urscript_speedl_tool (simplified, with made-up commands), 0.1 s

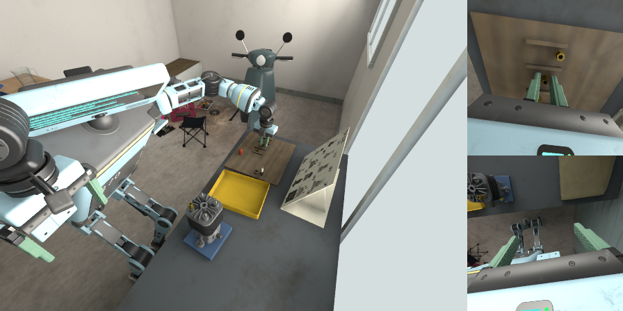R -291 358 204, 0 100 0, -33 0 -95, 110. L 163 715 883, 0 100 0, 83 0 -55, 19. Base. Camera 1484, 0 67 74, 100 0 0

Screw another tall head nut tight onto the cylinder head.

right: speedl(in_tool([0.000, 0.000, 0.000, 0.00, 0.00, 0.00]), a=5)
right: rq_move(0)
left: speedl(in_tool([0.000, 0.000, 0.000, -0.01, 0.04, 0.02]), a=5)
left: rq_move(210)
set_base([0.000, 0.000, 0.00])
